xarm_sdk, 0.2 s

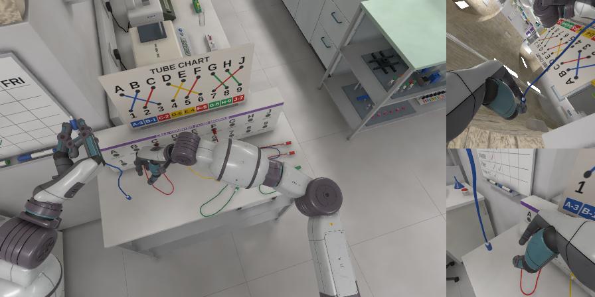R 829 222 1089, -27 42 -87, 84 54 0, 17, tips 21 32 153, 23 84 155, 9 55 92. L 819 283 1480, 99 0 17, 1 100 -6, 0, tips 21 -43 153, 24 -72 156, 9 -55 80. Base. Camera 427 47 2002, 42 -13 -90, -29 -96 0
right.set_servo_cartesian([829.3, 221.5, 1088.8, 179.8, -29.7, 123.1])
right.set_gripper_position(121)
right.move_thumb(20.9, 32.3, 153.0)
right.move_index(22.6, 84.3, 154.8)
right.move_middle(9.0, 55.0, 92.4)
left.set_servo_cartesian([818.8, 283.4, 1479.8, -18.3, 79.7, -18.4])
left.set_gripper_position(0)
left.move_thumb(20.7, -43.1, 153.0)
left.move_index(24.0, -71.8, 156.0)
left.move_middle(8.9, -54.8, 80.5)
base.move(0.0, 0.0, 0.0)

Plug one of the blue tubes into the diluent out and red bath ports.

right.set_gripper_position(120)
right.move_thumb(21.0, 32.4, 153.1)
right.move_index(22.4, 84.4, 154.8)
right.move_middle(9.0, 54.9, 92.4)
left.move_thumb(21.8, -49.8, 151.1)
left.move_index(25.1, -64.6, 154.1)
left.move_middle(8.9, -55.3, 80.2)
base.move(-0.2, 0.0, 0.0)
